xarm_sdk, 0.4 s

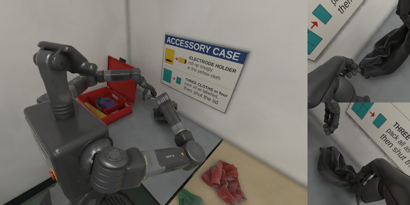R 574 -35 962, 15 4 -99, 96 24 15, 1, tips 16 43 122, 22 58 125, 4 59 125, -13 54 122, -27 56 109. L 613 171 962, -5 2 -100, -91 41 6, 60, tips 15 -9 124, 21 -84 125, 4 -84 125, -12 -84 122, -28 -87 109. Base. Camera -92 -469 1559, 64 54 -55, 67 -74 5
right.set_servo_cartesian([573.5, -34.9, 962.2, 171.2, 0.0, 104.3])
right.set_gripper_position(6)
right.move_thumb(16.4, 42.7, 121.8)
right.move_index(21.6, 57.9, 125.0)
right.move_middle(4.4, 58.8, 124.6)
right.move_ring(-12.6, 54.2, 121.9)
right.move_little(-27.3, 55.5, 109.4)
left.set_servo_cartesian([612.5, 170.7, 961.9, 176.7, -0.1, -114.2])
left.set_gripper_position(527)
left.move_thumb(15.2, -9.4, 124.2)
left.move_index(21.2, -83.9, 125.0)
left.move_middle(4.3, -84.1, 125.1)
left.move_ring(-12.4, -84.4, 121.7)
left.move_little(-28.0, -86.6, 109.4)
base.move(0.0, 0.0, 0.0)

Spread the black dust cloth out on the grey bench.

right.set_servo_cartesian([561.3, -49.8, 1001.7, 168.1, 0.0, 104.3])
right.set_gripper_position(0)
right.move_thumb(17.0, 54.2, 116.8)
right.move_index(20.3, 49.3, 121.4)
right.move_middle(4.6, 54.7, 122.9)
right.move_ring(-12.6, 53.9, 121.8)
right.move_little(-27.2, 55.5, 109.4)
left.set_servo_cartesian([612.5, 170.8, 962.0, 176.7, 0.0, -114.2])
left.set_gripper_position(526)
left.move_thumb(15.3, -9.4, 124.2)
left.move_index(21.2, -83.6, 125.0)
left.move_middle(4.3, -83.9, 125.1)
left.move_ring(-12.5, -84.1, 121.7)
left.move_little(-27.9, -86.2, 109.5)
